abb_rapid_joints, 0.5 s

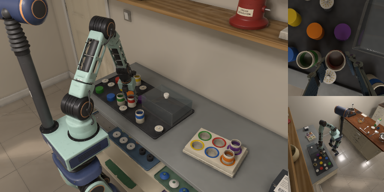R joints -18 36 7 120 -15 8 6, 475 209 881, 24 15 -96, 52 -85 0, 53. Torso joints 411. Base. Camera -310 -869 1865, 52 62 -59, 75 -66 -5
MoveAbsJ [-17.5,36.5,7.5,120.0,-15.0,7.8,5.9], vmax, fine, tool0;
g_MoveTo 53.0;
Set_torso [411.4];
Set_base [0.0,0.0,0.0];

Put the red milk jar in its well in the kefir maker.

MoveAbsJ [-5.7,22.5,16.1,120.5,-9.7,22.0,0.4], vmax, fine, tool0;
g_MoveTo 43.4;
Set_base [-0.1,-0.2,0.0];
